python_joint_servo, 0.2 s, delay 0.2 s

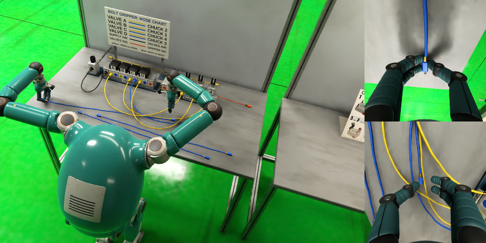R joints 136 72 -84 107 111 -92 52, 490 -170 86, 0 0 -100, 98 20 0, 23, tips 0 -20 145, 12 19 146, -12 19 147. L joints 136 131 -103 106 96 -93 5, 348 581 21, 0 5 -100, -100 -6 0, 6, tips 0 12 144, 12 -9 146, -12 -12 146. Torso joints 321. Base. Camera -707 -496 1293, 67 14 -73, 29 -95 8
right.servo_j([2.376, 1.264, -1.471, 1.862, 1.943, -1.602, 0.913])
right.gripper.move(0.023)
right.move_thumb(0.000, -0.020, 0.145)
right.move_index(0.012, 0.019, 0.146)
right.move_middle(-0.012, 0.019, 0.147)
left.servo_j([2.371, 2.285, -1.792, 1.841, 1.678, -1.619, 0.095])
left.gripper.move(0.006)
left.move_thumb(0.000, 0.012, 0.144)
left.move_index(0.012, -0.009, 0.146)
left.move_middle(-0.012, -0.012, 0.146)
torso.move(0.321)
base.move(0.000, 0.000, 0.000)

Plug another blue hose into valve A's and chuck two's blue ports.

right.servo_j([2.374, 1.261, -1.473, 1.860, 1.942, -1.600, 0.922])
right.move_index(0.012, 0.020, 0.147)
left.servo_j([2.390, 2.294, -1.812, 1.781, 1.655, -1.626, 0.027])
left.gripper.move(0.000)
left.move_thumb(0.000, -0.006, 0.135)
left.move_index(0.012, 0.004, 0.140)
left.move_middle(-0.012, 0.004, 0.139)
torso.move(0.322)
